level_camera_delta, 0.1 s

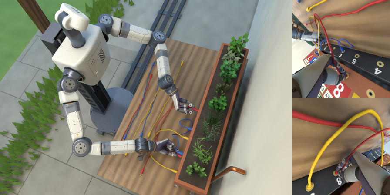R 29 1382 275, 86 15 -49, 29 66 70, 0, tips 15 44 123, 24 51 125, 5 58 127, -10 40 59, -21 40 54. L 137 1283 523, 94 16 -29, 33 -54 77, 0, tips 15 -39 125, 23 -47 124, 6 -57 127, -10 -41 59, -21 -40 54. Base. Camera 1422, -9 90 42, 99 10 0

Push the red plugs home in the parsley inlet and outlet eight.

R505501496500501500500t503518492i497490496m500484492r500500500l500501499 L508503500500499500500t502479492i498506497m499513494r500499498l500499499 B500500500
